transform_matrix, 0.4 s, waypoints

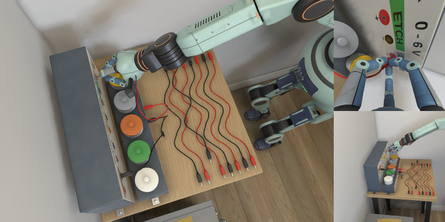R 776 -65 197, 77 -22 -60, 36 -62 70, 7, tips 0 -13 146, 6 3 143, -13 6 146. Camera 668 385 1026, -6 -33 -94, -97 22 -2
matrix: 0.522 0.364 0.771 0.776 0.756 -0.616 -0.221 -0.065 0.394 0.699 -0.597 0.197; gripper: 0.007; thumb: 0.000 -0.013 0.146; index: 0.006 0.003 0.143; middle: -0.013 0.006 0.146

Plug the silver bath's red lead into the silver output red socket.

matrix: 0.521 0.364 0.772 0.777 0.757 -0.616 -0.220 -0.065 0.395 0.699 -0.596 0.196; gripper: 0.000; thumb: -0.001 -0.002 0.140; index: -0.002 -0.001 0.139; middle: 0.000 -0.004 0.137
